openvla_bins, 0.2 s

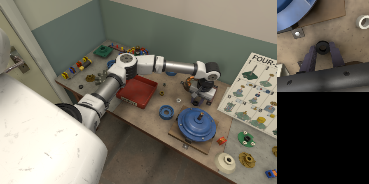R 310 55 837, 0 63 77, -84 -42 34, 30. Base. Camera 1499, -1 -63 -77

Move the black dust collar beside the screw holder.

128 128 129 128 128 128 1 128 128 128
